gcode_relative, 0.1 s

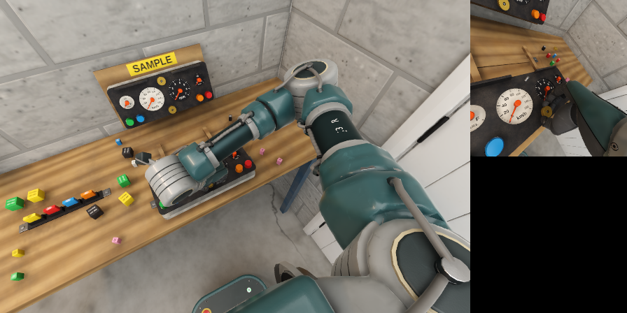R 399 -83 66, 0 0 -100, 57 -82 0, 17, tips 13 31 124, 23 62 126, 5 63 126, -10 43 56, -22 42 51. Base. Camera 119 -34 592, 51 -24 -82, -43 -90 0

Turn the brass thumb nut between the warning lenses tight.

G91 G1 X0.0 Y0.0 Z0.0 A-0.3 B-0.1 C-0.3 S2.5
